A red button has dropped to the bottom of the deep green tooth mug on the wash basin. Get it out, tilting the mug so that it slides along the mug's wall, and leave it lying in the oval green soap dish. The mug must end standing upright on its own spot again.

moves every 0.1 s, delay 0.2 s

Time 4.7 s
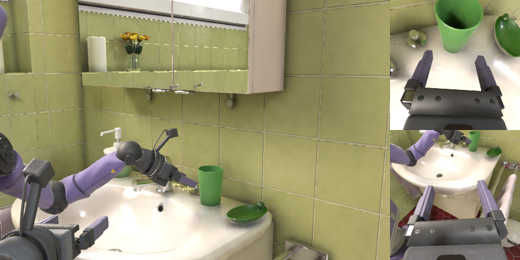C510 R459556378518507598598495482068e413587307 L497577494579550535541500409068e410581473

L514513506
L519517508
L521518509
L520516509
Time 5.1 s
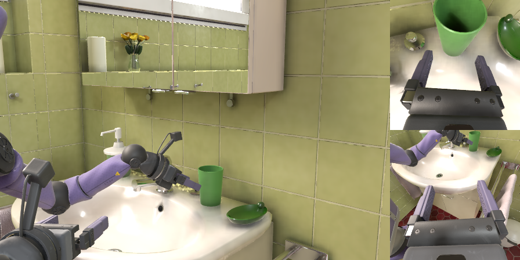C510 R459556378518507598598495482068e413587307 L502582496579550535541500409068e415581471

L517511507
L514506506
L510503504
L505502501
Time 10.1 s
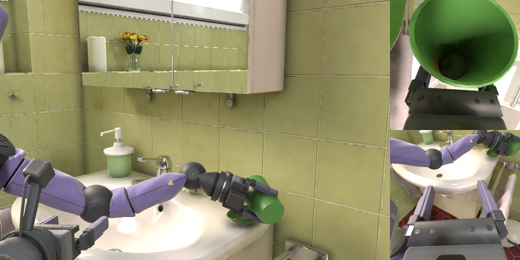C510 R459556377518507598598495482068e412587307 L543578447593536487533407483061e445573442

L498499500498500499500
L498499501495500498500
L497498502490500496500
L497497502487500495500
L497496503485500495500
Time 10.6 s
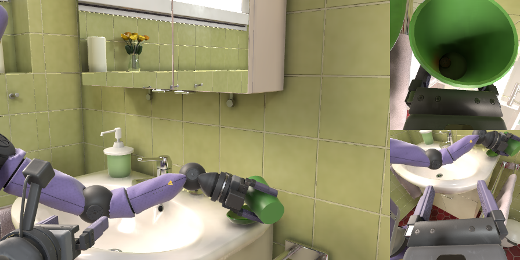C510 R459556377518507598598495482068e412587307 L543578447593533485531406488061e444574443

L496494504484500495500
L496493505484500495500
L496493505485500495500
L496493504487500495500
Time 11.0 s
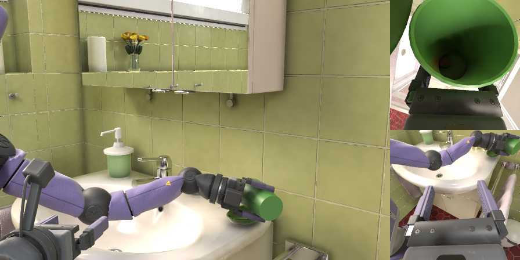C510 R459556377518507598598495482068e412587307 L543577449595521478524403511061e444575443

L496493504488500496500
L496493504489500496500
L496493504490500496500
L497493504491500497500
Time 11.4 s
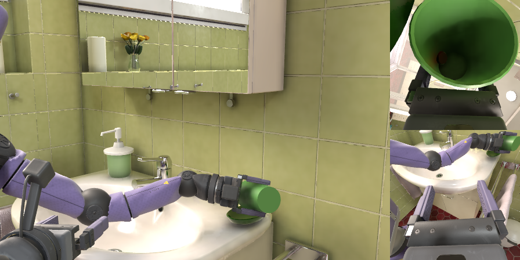C510 R459556377518507598598495482068e412587307 L542574451596511475518406528061e443576444

L497494503492500497500
L496495503493500498500
L497496502496500499500
L497497500498500499500
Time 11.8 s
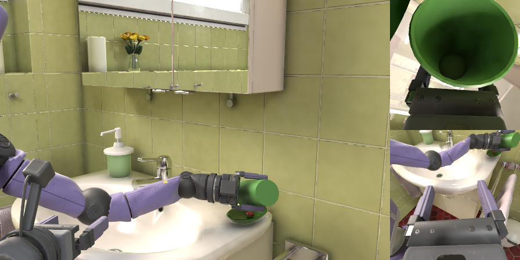C510 R459556377518507598598495482068e412587307 L541572453597501474513411543061e443576444

hold
hold
L498499500
hold
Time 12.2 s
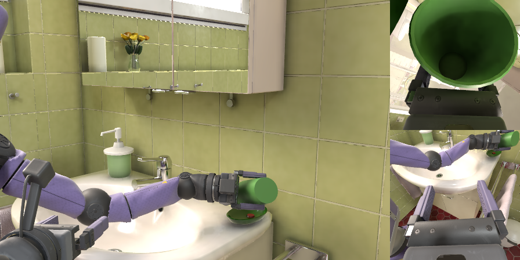C510 R459556377518507598598495482068e412587307 L541571453597500474512412546061e443576444

hold
L498499498503500501500
L498501496506500502500
L499503495509500503500
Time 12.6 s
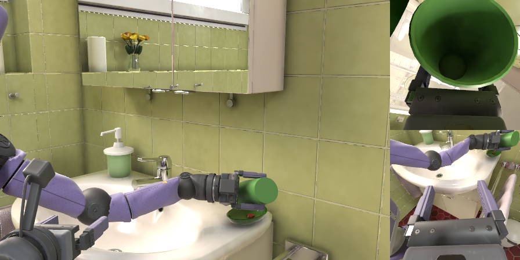C510 R459556377518507598598495482068e412587307 L541572453597500474512412545061e443576444

L499505493513500505500
L499506492516500506500
L500507493517500505500
L500506493517500505500
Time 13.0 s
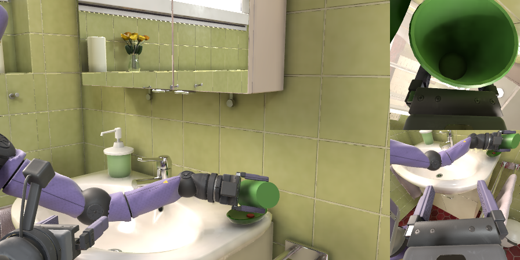C510 R459556377518507598598495482068e412587307 L542574451596511475518406530061e443576444

L499505494517500506500e505495496
L499503495516501506500
L499502496516500505500
L498500499517500505500
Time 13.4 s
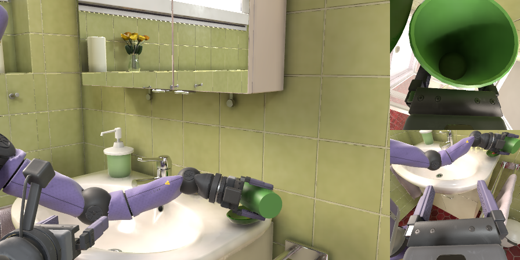C510 R459556377518507598598495482068e412587307 L543577449595523479525403507061e444575443

L496498502517501505500
L492494508517501505500
L490491514517501504500
L488489519517502504500
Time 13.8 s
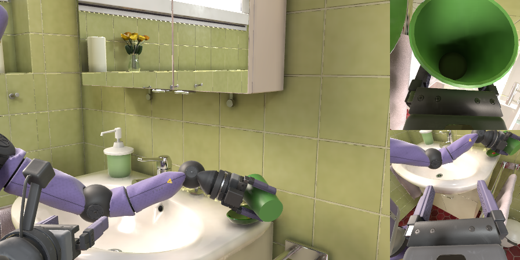C510 R459556377518507598598495482068e412587307 L542577449592537487534408479061e444573445

L486489522517502504500
L484490526517502504500
L483492528517502504500
L482493529517502504500
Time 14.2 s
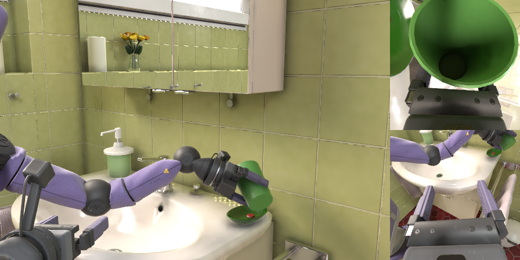C510 R459556377518507598598495482068e412587307 L537573458589545496539420455061e442572451

L482495530517502504500
L482498531517502504500
L482500531517502504500
L481503531517501504500
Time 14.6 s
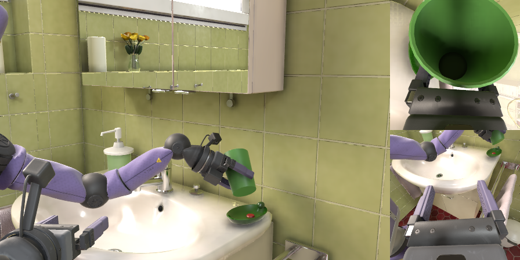C510 R459556377518507598598495482068e412587307 L530570471586551506541437434061e438570460

L482505530517501504500
L483509529517502504500
L483512528518502504500e488504509
L484515526518501504500
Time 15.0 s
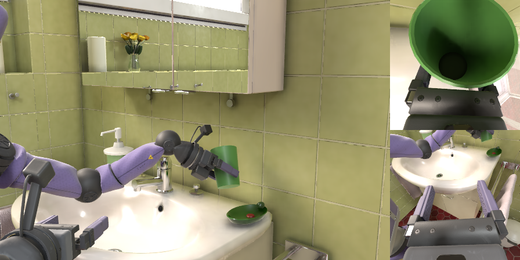C510 R459556378518507598598495482068e412587307 L522573485583553517543460419061e431570467

L486519523517501504500
L487521520516502504500
L489522516514502503500
L492520511510501502500
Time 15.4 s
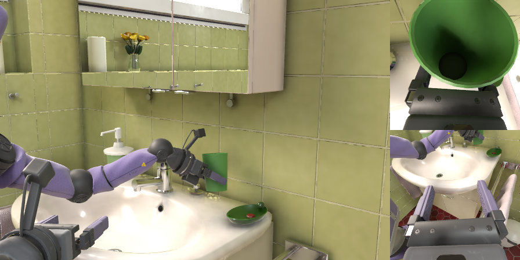C510 R459556378518507598598495482068e412587307 L516581497580552529542486410061e424573471

L495515506507500502500
L497509502
L498504499501500500500
L499501498
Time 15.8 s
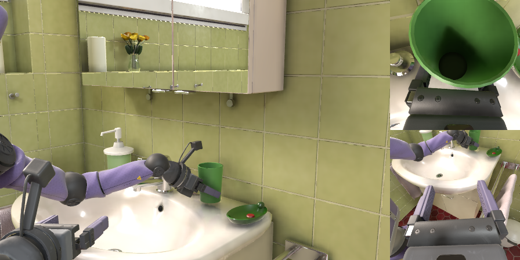C510 R459556378518507598598495482068e413587307 L513589502579550535541500409061e422575471

hold
hold
hold
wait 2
L499498498
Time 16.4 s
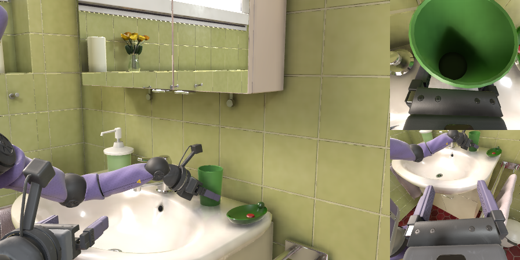C510 R459556378518507598598495482068e413587307 L513590502579550535541500409061e422575471

hold
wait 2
L499499499500500500510
hold
hold
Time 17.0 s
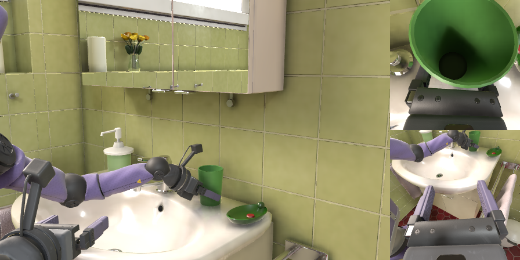C510 R459556378518507598598495482068e413587307 L514590501579550535541500409065e422575471

hold
L496498498
L493497496
L488495495
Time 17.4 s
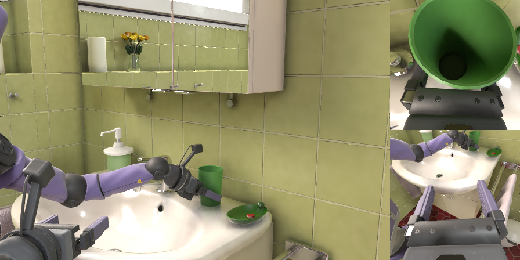C510 R459556378518507598598495482068e413587307 L513590501579550535541500409068e421576471

L481493493
L475489489499500501500
L471483486498500504500
L469479485498500505500
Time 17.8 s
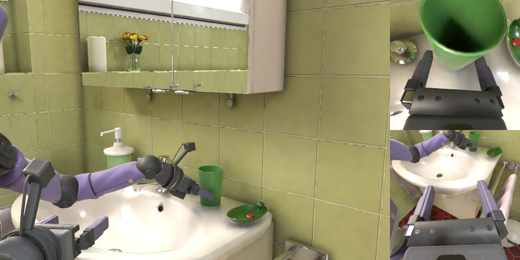C510 R459556378518507598598495482068e413587307 L506587498579551535541500409068e414577474

L468478486498500506500
L473481488497500506500
L481486491498500504500
L489491495499500502500
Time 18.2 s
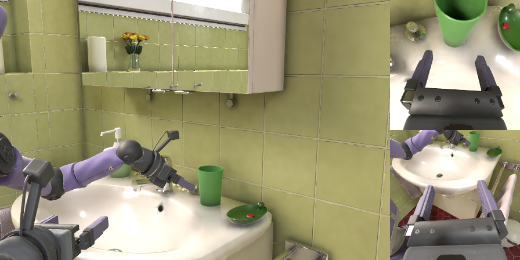C510 R459556378518507598598494482068e413587307 L493578492574558533541500409068e406572479

L495496498
hold
hold
hold
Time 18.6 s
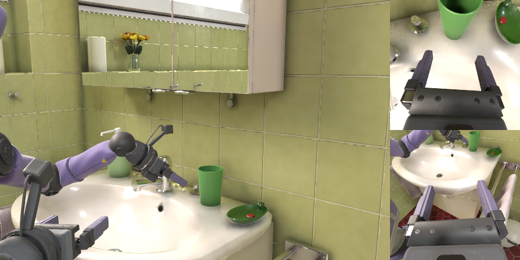C510 R459556378518507598598495482068e413587307 L490576491573560533541500409068e405571480

hold
hold
hold
hold
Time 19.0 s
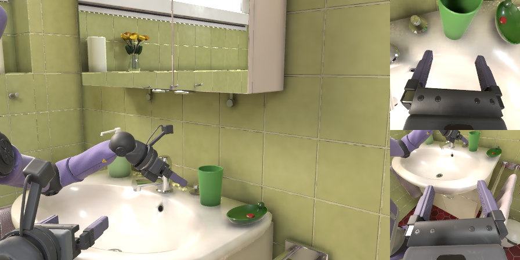C510 R459556378518507598598495482068e413587307 L490576491573560533541500409068e405571480

L498499499
hold
